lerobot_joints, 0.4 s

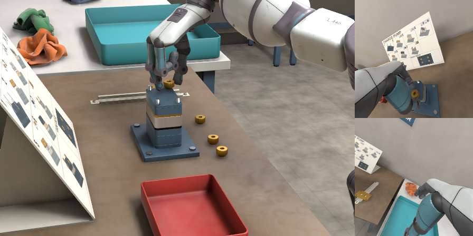R joints 29 106 -4 127 85 -58 42, 545 -430 444, 0 0 -100, 100 0 0, 119, tips 21 -14 152, 30 130 154, 6 130 155. L joints 67 34 -63 109 22 -106 91, 690 119 135, 0 0 -100, -81 -58 0, 17, tips 21 -32 153, 23 -83 155, 9 -55 88. Torso joints 524. Camera 837 1342 585, -12 -91 -40, -99 13 1
{"right_j1.pos": 29.3, "right_j2.pos": 106.2, "right_j3.pos": -3.9, "right_j4.pos": 127.1, "right_j5.pos": 84.6, "right_j6.pos": -58.1, "right_j7.pos": 41.7, "right_grip.pos": 100, "right_thumb_x.pos": 21.3, "right_thumb_y.pos": -13.5, "right_thumb_z.pos": 151.9, "right_index_x.pos": 30.0, "right_index_y.pos": 129.6, "right_index_z.pos": 153.6, "right_middle_x.pos": 5.7, "right_middle_y.pos": 130.2, "right_middle_z.pos": 154.5, "left_j1.pos": 66.9, "left_j2.pos": 33.6, "left_j3.pos": -63.3, "left_j4.pos": 109.5, "left_j5.pos": 21.9, "left_j6.pos": -105.9, "left_j7.pos": 91.1, "left_grip.pos": 15, "left_thumb_x.pos": 21.4, "left_thumb_y.pos": -31.6, "left_thumb_z.pos": 152.8, "left_index_x.pos": 23.4, "left_index_y.pos": -83.1, "left_index_z.pos": 154.7, "left_middle_x.pos": 8.9, "left_middle_y.pos": -55.5, "left_middle_z.pos": 87.7, "t1.pos": 524.0}

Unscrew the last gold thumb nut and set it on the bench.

{"right_j1.pos": 29.0, "right_j2.pos": 106.2, "right_j3.pos": -3.8, "right_j4.pos": 127.0, "right_j5.pos": 84.6, "right_j6.pos": -58.1, "right_j7.pos": 41.6, "right_grip.pos": 100, "right_thumb_x.pos": 21.2, "right_thumb_y.pos": -13.5, "right_thumb_z.pos": 151.9, "right_index_x.pos": 30.0, "right_index_y.pos": 129.5, "right_index_z.pos": 153.6, "right_middle_x.pos": 5.7, "right_middle_y.pos": 130.2, "right_middle_z.pos": 154.5, "left_j1.pos": 69.1, "left_j2.pos": 44.5, "left_j3.pos": -66.3, "left_j4.pos": 112.3, "left_j5.pos": 34.2, "left_j6.pos": -74.2, "left_j7.pos": 56.6, "left_grip.pos": 14, "left_thumb_x.pos": 21.4, "left_thumb_y.pos": -32.6, "left_thumb_z.pos": 152.8, "left_index_x.pos": 22.4, "left_index_y.pos": -83.2, "left_index_z.pos": 154.7, "left_middle_x.pos": 8.9, "left_middle_y.pos": -54.8, "left_middle_z.pos": 91.5, "t1.pos": 524.3}
